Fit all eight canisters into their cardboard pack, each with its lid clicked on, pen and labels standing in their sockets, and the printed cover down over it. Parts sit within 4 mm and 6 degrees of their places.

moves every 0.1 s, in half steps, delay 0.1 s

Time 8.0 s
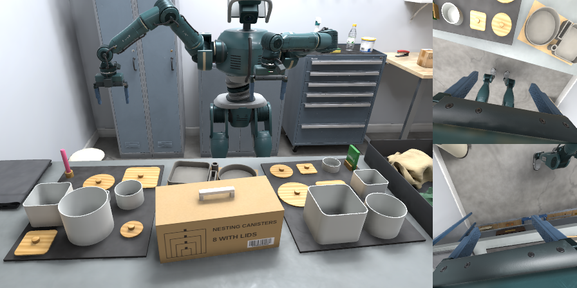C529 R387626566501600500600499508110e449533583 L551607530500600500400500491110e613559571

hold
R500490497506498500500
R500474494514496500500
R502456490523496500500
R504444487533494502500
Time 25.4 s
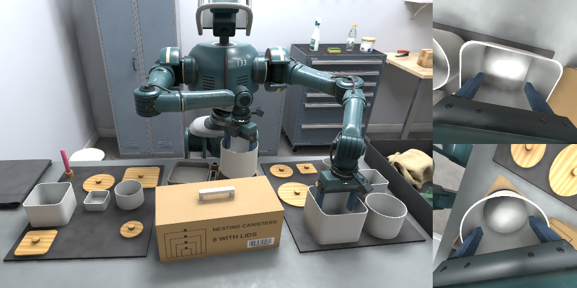C529 R521642484500600500573500432099e447587472 L589653422500600500401500488088e612584492

R499510501
R497520503
R497532503499500501500
R500538500
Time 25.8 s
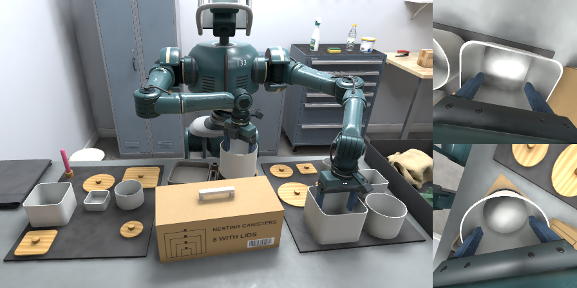C529 R520646485499600499573500432099e447589472 L589653422500600500401500488088e612584492

R501536501
R500530500
R500524500
R500518500
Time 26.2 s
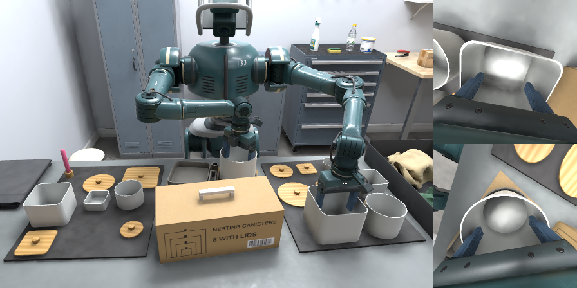C529 R521653485499600499573500432099e447592472 L589653422500600500401500488088e612584492

R500510500
hold
hold
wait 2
R500500500500500500490 L500500500500500500516
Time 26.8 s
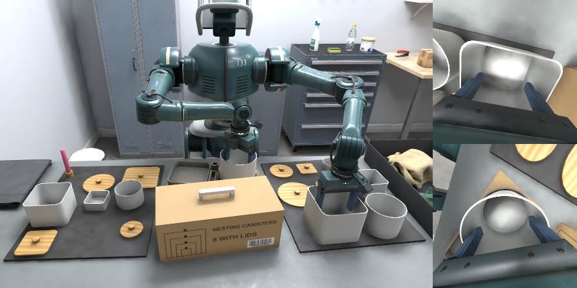C529 R521654485499600500573500432099e447593473 L589653422500600500401500488088e612584492

R500500500500500500490
R500500500500500500490
R500500500500500500478
hold
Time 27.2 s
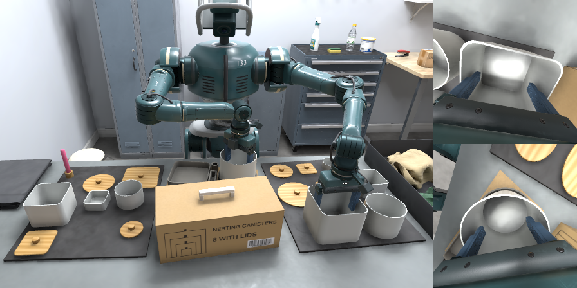C529 R521654485499600500573500432079e447593473 L589653422500600500401500488101e612584492

hold
hold
hold
R500492500 L500492500
R500478500 L500478500
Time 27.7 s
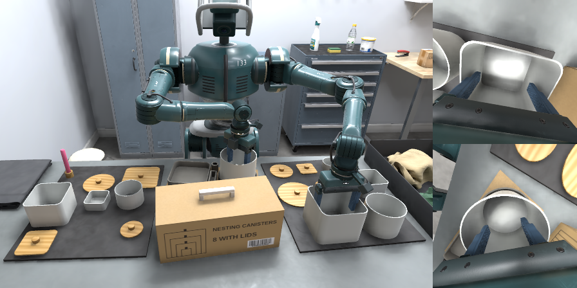C529 R521654485499600500573500432067e447593473 L589653422500600500401500488101e612584492

R500454500 L500450500
R500426500 L497420500
R490408498 L493400504
R473408493500502500500 L483396511
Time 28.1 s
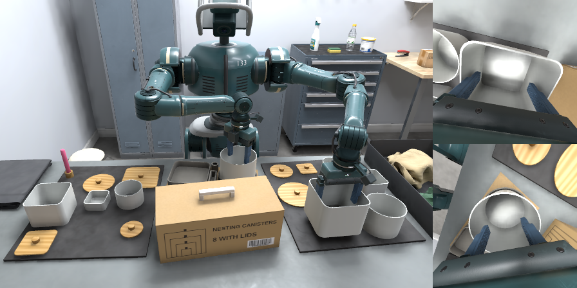C529 R520642485499600500573500432067e446585472 L589640422500600500401500488101e613578493

R446430482500508500500 L464402521500502500500
R418466474500512500500 L444414532
R400494469500514500500 L427434543500504500500
R394506466500514500500 L415454550500504500500
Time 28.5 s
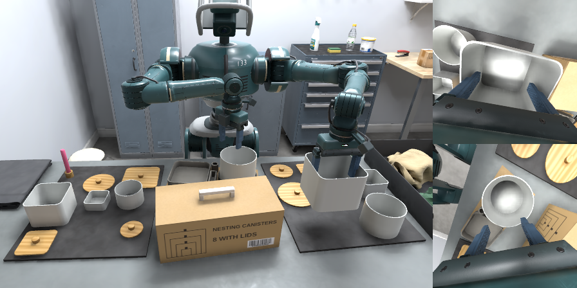C529 R507630480499600499569500428067e430581475 L580621427500600500401500489101e613570495

R396508465500514500500 L407474554501504499500
R397508466501514501500e403500550 L405486557501506499500e485482493
R397508466501516501500 L403496558501506501500e480482491
R396508465499516501500 L403498558501506501500
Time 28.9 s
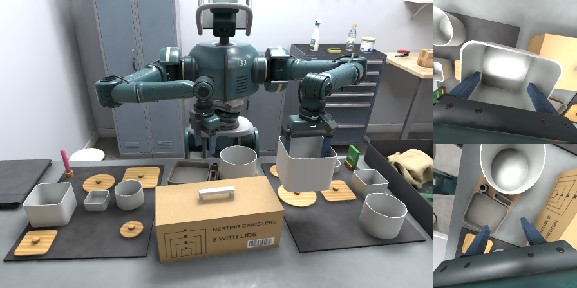C529 R485632473500600500561500421067e409582485 L560616439501600500400501493101e610566494

R396508468499514501500 L405502557
R397508466500514500500 L403500555500504500500
R397508466500514500500 L405500557500506500500
R397508466500514503500 L405500557501506501500
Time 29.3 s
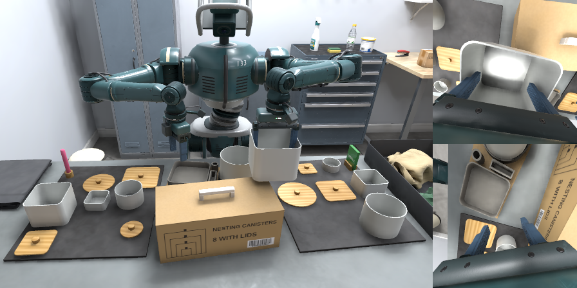C529 R463633466500600500552500415067e393584498 L539616451502600500400502497101e602564489

R396508465500514503500 L405500557501506501500e444484477
R397508466500514500500 L405500557500506500500e437482478
R397508466500516500500 L405500557499506501500e431482481
R396508465499516501500 L405502557
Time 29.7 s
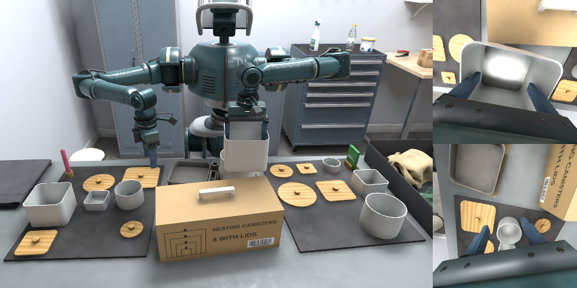C529 R441635458500600500543500410067e385585510 L519616463501600500400501501101e588560484

R396508465499514501500 L406502555501504501500
R396508465499514501500 L405502557500506500500
R397508466500514500500 L405510557500506500500
R397508466500514500500 L406520555500506500500
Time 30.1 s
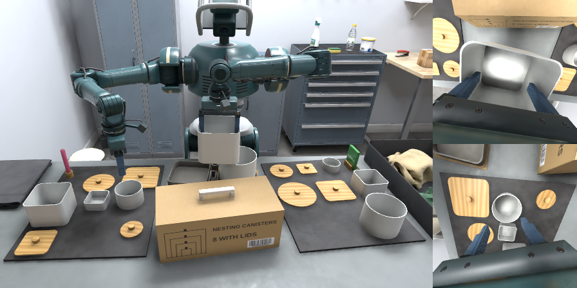C529 R418637451499600500532500405067e381585516 L498617475501600499400501505101e570559481

R397508466499514501500e493494510 L413536551
R397508466499516501500 L420554547501504501500
R397506466499516501500 L439572537
R397508466499514501500 L457584525499504501500
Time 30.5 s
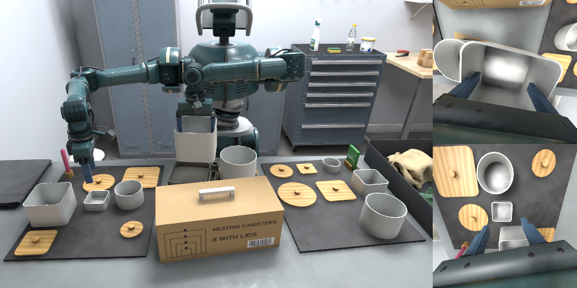C529 R396638444500600500522500402067e381585516 L480626486501600500400501508101e552564481

R400508466499514501500 L474578514
R407506468500514500500 L490556507
R421504474500510500500 L499532501
R446504482500506503500
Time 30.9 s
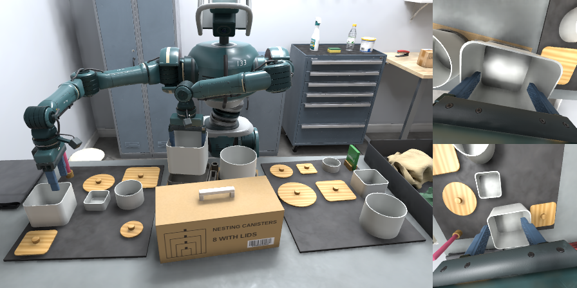C529 R375640437500600500512500401067e384586510 L475641489501600499400501509101e548571480

R472502488500504503500
L500498500
hold
hold
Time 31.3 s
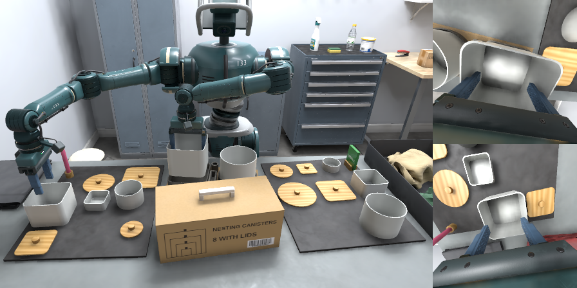C529 R370640435499600500509501400067e386586508 L475642488501600499400501509101e548571480

R500500500
hold
hold
R500512500 L501510504
R499526501 L503520506503500500500e497504500
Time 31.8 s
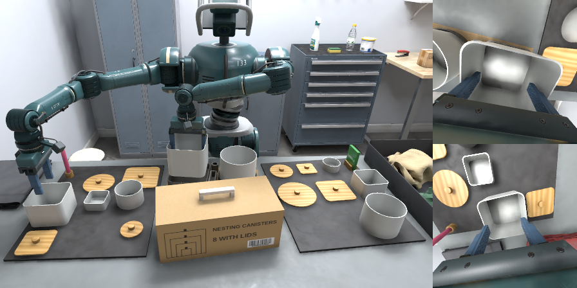C529 R370641435499600500509500400067e385586508 L475643489501600499400501509101e548571480

R500544503499502499500 L501532504
R501556501 L500536500
R500556500 L500536500
R500552500 L500530500
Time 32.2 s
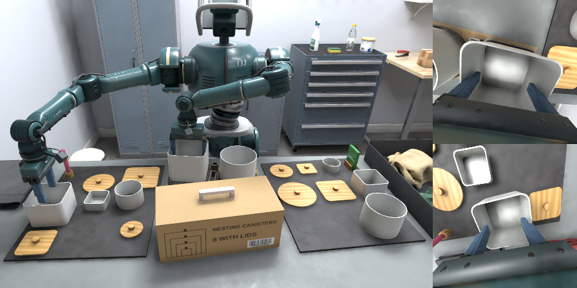C529 R370652435500600500508500400067e386590508 L475650489501600500400501509101e547574480

R500540500 L500524500
R500526500 L500516500
R500512500 L500508500
R500504500
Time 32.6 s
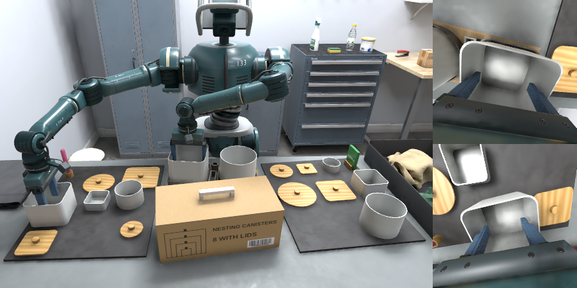C529 R370658435500600500508500400067e386592508 L475654489500600500400500509101e546576480

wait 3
R500500500500500500515 L501500499500500500490
L501500499500500500490
L500500500500500500490
hold
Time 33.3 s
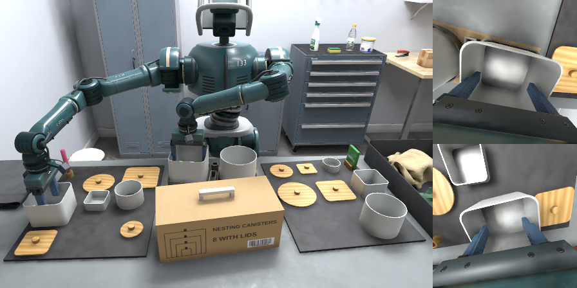C529 R370658435500600499508500400079e386592508 L476654489500600500400500509101e546576480

hold
hold
L500500500500500500472
hold
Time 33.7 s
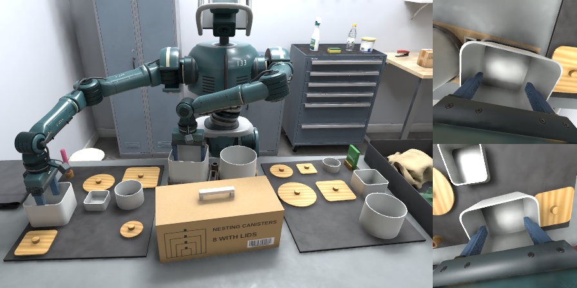C529 R370658435500600500508500400079e386592508 L475654489500600500400500509087e546576480

hold
hold
hold
hold
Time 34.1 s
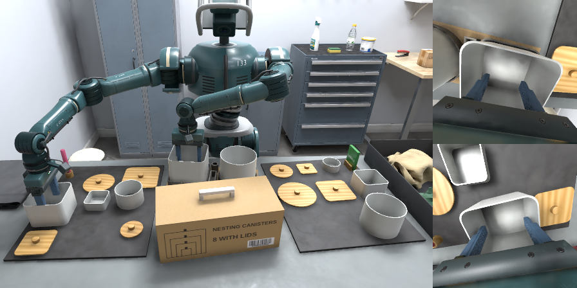C529 R370658435500600500508500400079e386592508 L475654489500600500400500509064e546576480

R500492500 L500492500
R500478500 L500478500
R506452503 L500452500
R514424506 L500422500
R528410514 L511406494
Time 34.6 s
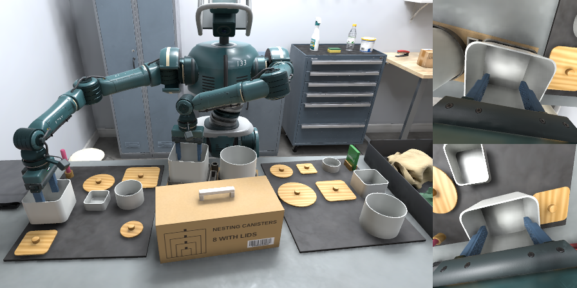C529 R371651435500600500508500400079e385589510 L475647489500600500400500509064e548571480

R548410523500502500500 L533410488500496500500
R567424535501504499500e478474538 L560434475500492500500
R583442542501504499500e481480538 L585468464500490500500
R590460546500504500500e485490537 L600496456501488499500
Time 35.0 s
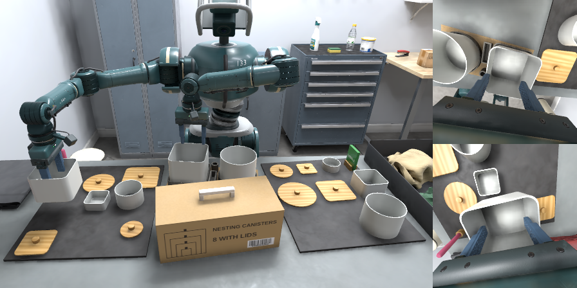C529 R382634441500600499507499400079e380583517 L484630485500600499400500505064e561563480

R596476549500504500500e488496528 L604508455501486499500
R600486551501506499500e491496523 L604508455500486500500
R601492552501506499500 L604508455500488500500
R601494552501504499500 L604508455501488499500
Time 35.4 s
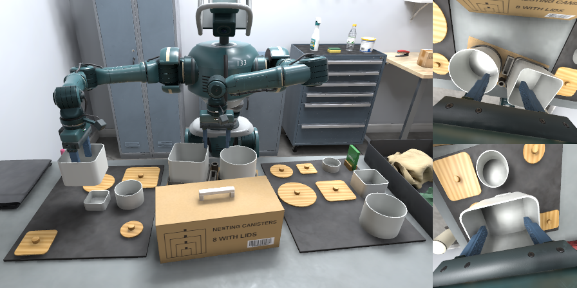C529 R402629452499600499503499400079e378583523 L507631476500600500400500496064e583565481

R600496551501504499500 L602508456501486499500
R601496552501506499500 L602508456499486499500
R603496551 L604508455499488499500e582506538
R603496551501504499500 L604508455500488500500e572506539
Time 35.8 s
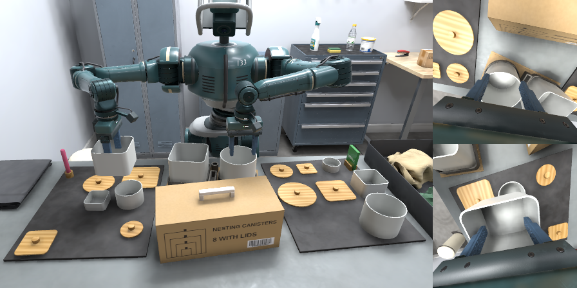C529 R423628463499600499499499400079e379583522 L529633466500600500401500486064e602567488

R601496552501504499500 L604508455500486500500
R601494552500506497500 L604508455499486499500
R600496551499506499500e523490452 L602508456500488497500
R600496551500504500500e535484438 L604508455501488499500
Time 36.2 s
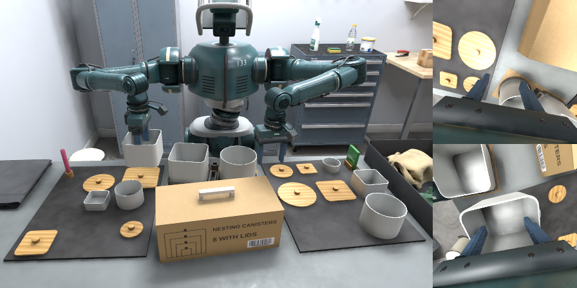C529 R444627474499600499496499400079e383582513 L551635457500600500403500477064e616570497

R600496551501504499500 L604508455500486500500
R597498551501504499500 L602508456499486499500
R593500549500506500500 L601508455499488499500
R577504539 L602506453500488500500
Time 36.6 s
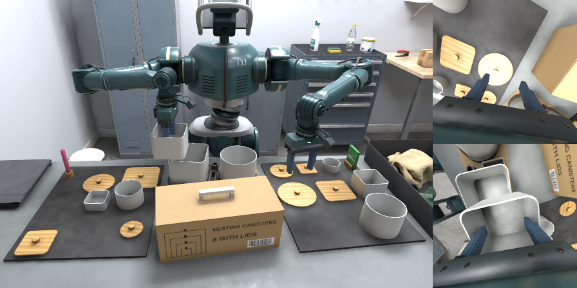C529 R465626485499600498493498400079e394579497 L573636447500600500405501467064e623573504

R553508526501502499500 L604508455500486500500
R527508513 L602508456499486499500e508506509
R508504506e506494494 L601506455499488499500e501504501
L602504453499488499500e496506493
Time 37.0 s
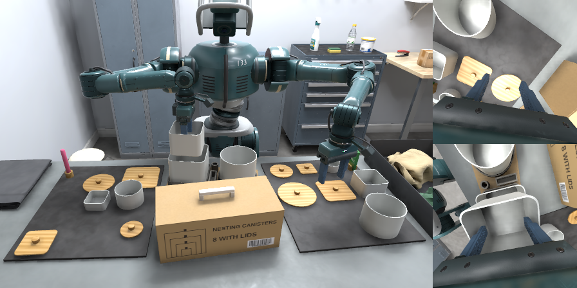C529 R475628490499600499491499400079e400579491 L595638438500600501409500458064e625575506

L602508456499488499500
L600508456499488499500
L597508456500488500500
L581506463500490500500
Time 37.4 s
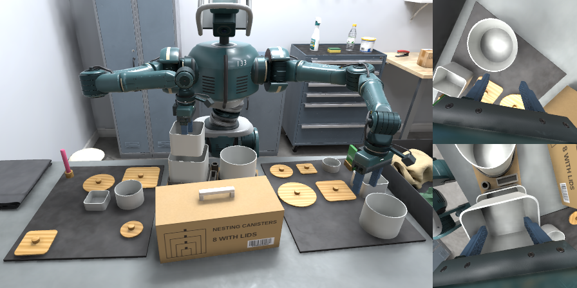C529 R475628490499600499491499400079e400578491 L617639429500600501413500450064e622578502

L554504475499492499500
L528502486
L510500493
hold
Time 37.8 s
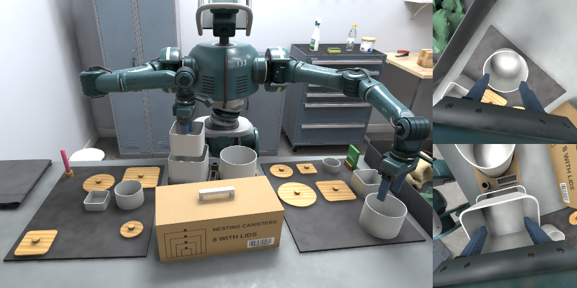C529 R474628490499600499491499400079e400578491 L628640424500600501416500446064e619579498

hold
L500500500
hold
hold
R503514500500502500500 L500512500
